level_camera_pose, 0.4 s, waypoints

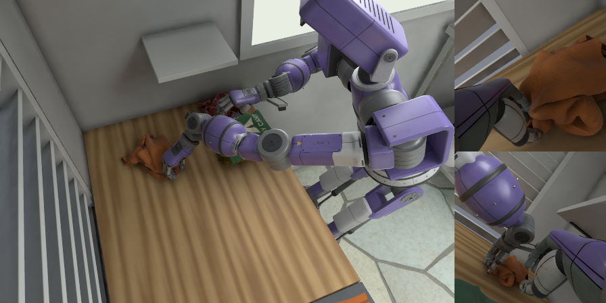R -7 871 846, -59 79 -18, -75 -62 -23, 23, tips 15 28 125, 21 66 125, 4 66 125, -13 66 121. L -189 1006 723, 0 100 0, 85 0 52, 20, tips 15 -29 125, 21 -64 126, 4 -65 125, -13 -64 122. Base. Camera 1823, 0 78 62, 100 0 0
R498718462441579482425438477023t500500500i500500500m500500500r500500500 L453752431500600500585500552020t500500500i500500500m500500500r500500500 B500500500

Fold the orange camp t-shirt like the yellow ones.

R498718461441579482425438477023m500501500 L453752431500600500585500552004t500492500i500512499m500508500r500509500 B499500500
